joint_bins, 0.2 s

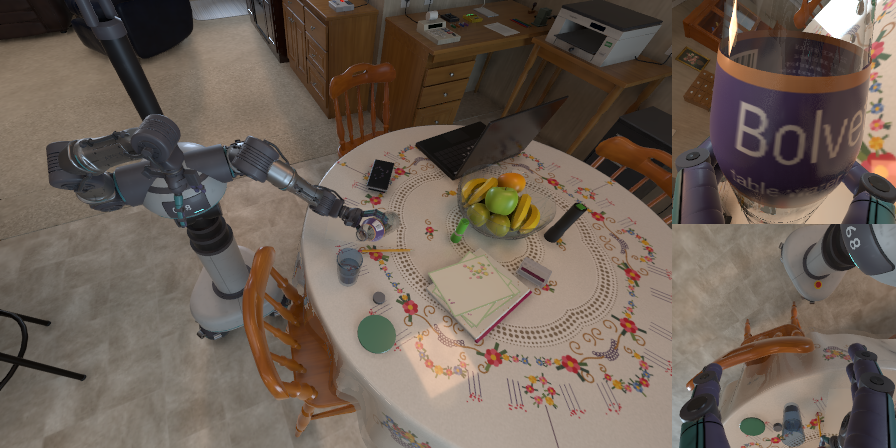R joints 144 -5 79 56 -36 -108 -88, 265 40 267, 0 0 -100, -89 46 0, 83, tips 0 -50 96, 8 49 97, -8 49 97. L joints 130 -1 -44 116 6 51 58, 381 462 110, 71 68 -18, 21 -45 -87, 49, tips 0 30 95, 8 -29 97, -8 -31 96. Torso joints 146. Camera 790 138 764, -56 26 -78, 40 92 2

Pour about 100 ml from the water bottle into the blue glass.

128 128 128 128 128 128 128 255 128 128 128 128 128 128 128 128 128 128 128 128 128 128 128 128 104 128 128 128 128 128 128 128 128 128 128
